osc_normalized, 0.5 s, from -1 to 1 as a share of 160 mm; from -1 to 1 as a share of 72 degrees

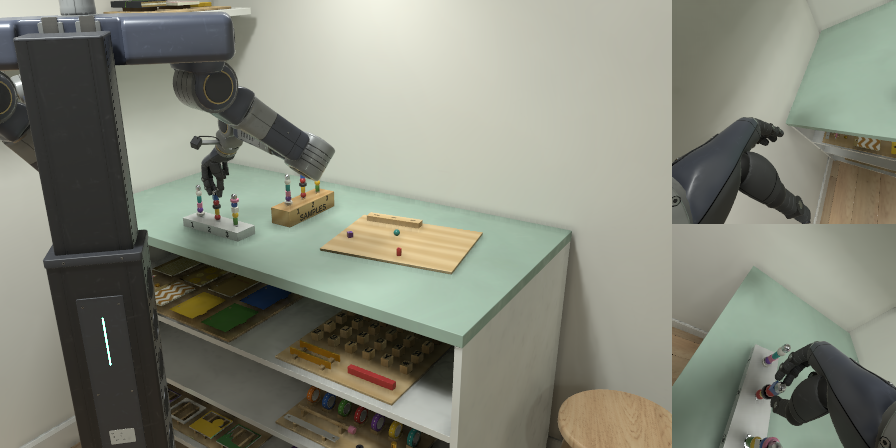R 521 -201 120, -1 -2 -100, 87 49 -1, 21, tips 15 29 124, 24 65 126, 6 65 125, -10 40 66, -21 39 60. L 495 182 246, 0 0 -100, -100 0 0, 96, tips 15 12 123, 21 -106 124, 4 -106 125, -13 -107 122, -28 -104 102. Base. Camera -1255 -245 683, 92 -15 -36, -17 -98 -2

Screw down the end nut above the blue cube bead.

[0.016, 0.000, -0.002, 0.003, 0.003, 0.726, 0.57, 0.000, 0.000, 0.000, 0.000, 0.000, 0.000, 0.000, 0.000, 0.000, 0.000, 0.000, 0.000, 0.000, 0.000, 0.000, 0.000, 0.000, 0.000, 0.000, 0.000, 0.000, -1.00, 0.000, 0.000, 0.000, 0.000, 0.000, 0.000, 0.000, 0.000, 0.000, 0.000, 0.000, 0.000, 0.000, 0.000, 0.000, 0.000, 0.000, 0.000]
